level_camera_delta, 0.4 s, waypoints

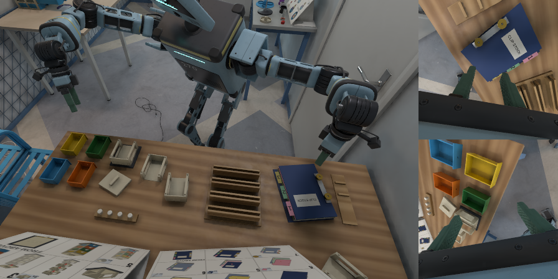R -533 621 675, 16 91 -38, -37 41 83, 100. L 389 599 416, 1 100 0, -71 0 -71, 45. Base. Camera 1583, 1 78 63, 100 -2 0

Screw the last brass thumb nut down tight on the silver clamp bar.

done
